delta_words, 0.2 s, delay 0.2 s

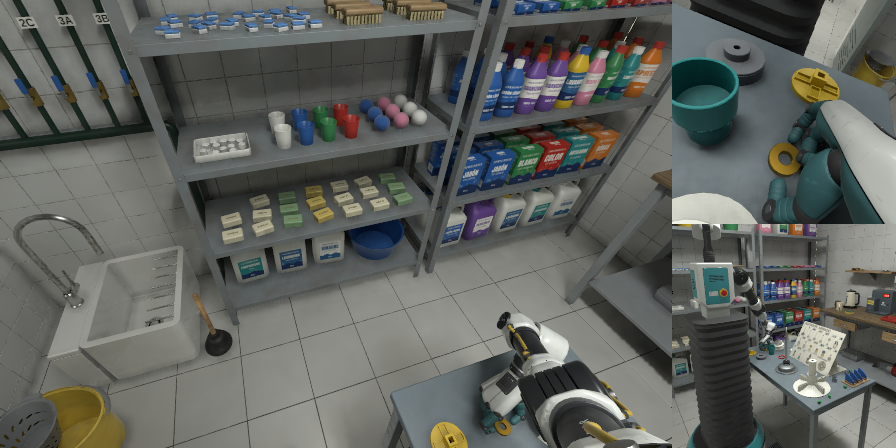R 382 849 236, 11 93 -34, -95 0 -30, 26, tips 17 19 106, 17 76 107, 6 43 74, -10 40 66, -21 39 60. Base. Head -18 42. Camera 845, 0 67 74, 100 0 0

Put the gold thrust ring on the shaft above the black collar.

R down 2 near 2 tipaway 0 close 15t501507501i501490500m500500500r500500500l500500500 B500500500
